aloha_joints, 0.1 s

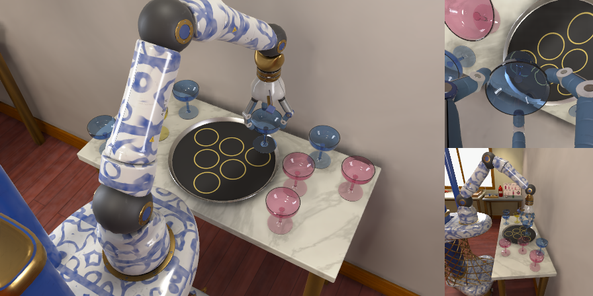R joints -4 33 -18 96 11 53 -108, 538 -81 186, -1 -1 -100, 1 100 -1, 79, tips 0 -49 146, 41 23 146, -41 23 146. Torso joints 520. Base. Camera -230 -405 1011, 56 34 -75, 49 -87 -3
[-0.069, 0.572, -0.311, 1.678, 0.196, 0.928, -1.879, 0.56, 0.000, -0.049, 0.146, 0.041, 0.023, 0.146, -0.041, 0.023, 0.146, 0.520, 0.000, 0.000, 0.000]

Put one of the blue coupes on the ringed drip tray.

[-0.085, 0.630, -0.296, 1.697, 0.222, 0.849, -1.870, 0.45, 0.000, -0.038, 0.145, 0.025, 0.015, 0.143, -0.025, 0.016, 0.143, 0.520, 0.000, 0.000, 0.000]
